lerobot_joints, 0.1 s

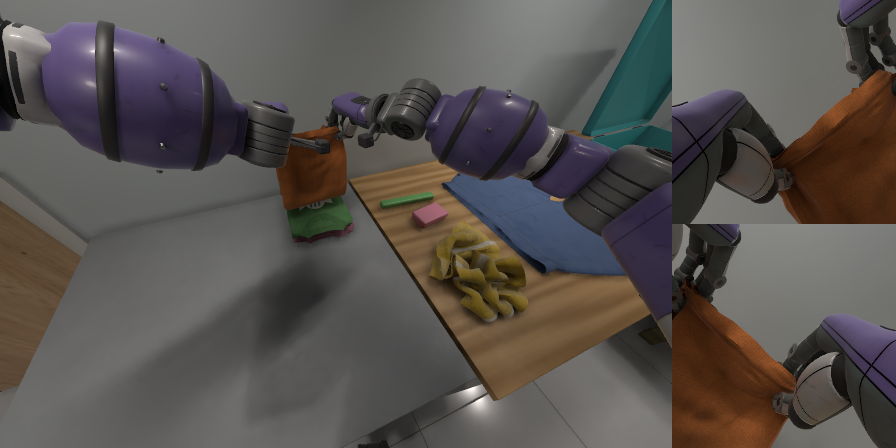R joints 104 46 -74 94 43 -35 36, 692 -123 1032, 51 18 -84, 75 40 53, 1, tips 14 43 122, 23 59 126, 5 59 126, -13 51 122. L joints 142 16 -124 98 32 -64 108, 667 10 1036, 54 5 -84, -84 4 -54, 0, tips 12 -44 122, 18 -57 126, 3 -57 126, -13 -50 122. Torso joints 403. Base. Head -11 47. Camera 174 -16 1282, 67 -14 -73, -20 -98 0
{"right_j1.pos": 103.9, "right_j2.pos": 46.2, "right_j3.pos": -73.5, "right_j4.pos": 94.0, "right_j5.pos": 42.9, "right_j6.pos": -34.5, "right_j7.pos": 36.3, "right_grip.pos": 1, "right_thumb_x.pos": 14.3, "right_thumb_y.pos": 43.4, "right_thumb_z.pos": 122.0, "right_index_x.pos": 23.3, "right_index_y.pos": 58.8, "right_index_z.pos": 125.7, "right_middle_x.pos": 4.7, "right_middle_y.pos": 59.0, "right_middle_z.pos": 126.2, "right_ring_x.pos": -12.8, "right_ring_y.pos": 51.4, "right_ring_z.pos": 121.5, "left_j1.pos": 141.7, "left_j2.pos": 15.6, "left_j3.pos": -123.8, "left_j4.pos": 97.7, "left_j5.pos": 31.9, "left_j6.pos": -64.2, "left_j7.pos": 108.1, "left_grip.pos": 0, "left_thumb_x.pos": 11.6, "left_thumb_y.pos": -44.1, "left_thumb_z.pos": 122.1, "left_index_x.pos": 17.6, "left_index_y.pos": -57.1, "left_index_z.pos": 125.8, "left_middle_x.pos": 2.6, "left_middle_y.pos": -56.6, "left_middle_z.pos": 126.0, "left_ring_x.pos": -12.6, "left_ring_y.pos": -49.8, "left_ring_z.pos": 121.9, "t1.pos": 403.0, "forward.pos": 0.0, "left.pos": 0.0, "turn_left.pos": 0.0, "pan.pos": -11.4, "tilt.pos": 47.0}

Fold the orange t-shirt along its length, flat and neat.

{"right_j1.pos": 103.3, "right_j2.pos": 42.8, "right_j3.pos": -73.2, "right_j4.pos": 88.6, "right_j5.pos": 40.7, "right_j6.pos": -32.3, "right_j7.pos": 36.1, "right_grip.pos": 0, "right_thumb_x.pos": 18.7, "right_thumb_y.pos": 67.8, "right_thumb_z.pos": 109.4, "right_index_x.pos": 20.1, "right_index_y.pos": 39.3, "right_index_z.pos": 117.1, "right_middle_x.pos": 4.5, "right_middle_y.pos": 48.0, "right_middle_z.pos": 120.9, "right_ring_x.pos": -12.8, "right_ring_y.pos": 51.3, "right_ring_z.pos": 121.5, "left_j1.pos": 139.7, "left_j2.pos": 15.0, "left_j3.pos": -124.6, "left_j4.pos": 92.2, "left_j5.pos": 29.1, "left_j6.pos": -59.9, "left_j7.pos": 107.5, "left_grip.pos": 0, "left_thumb_x.pos": 19.5, "left_thumb_y.pos": -69.3, "left_thumb_z.pos": 109.1, "left_index_x.pos": 19.7, "left_index_y.pos": -36.6, "left_index_z.pos": 117.2, "left_middle_x.pos": 5.0, "left_middle_y.pos": -45.8, "left_middle_z.pos": 121.0, "left_ring_x.pos": -12.6, "left_ring_y.pos": -49.7, "left_ring_z.pos": 121.9, "t1.pos": 404.1, "forward.pos": 0.1, "left.pos": 0.2, "turn_left.pos": 0.0, "pan.pos": -11.3, "tilt.pos": 47.0}
